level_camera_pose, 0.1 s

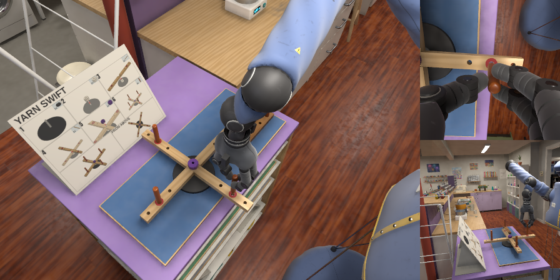R 66 745 413, 2 100 -1, 79 -2 -61, 3, tips 0 -13 177, 15 11 178, -15 14 178. Camera 908, 0 81 59, 100 0 0
R517686353502600499579498439003t500500500i500500500m500500500

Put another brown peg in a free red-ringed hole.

R517687353502600499579498438000t500503499i500499500m500498499
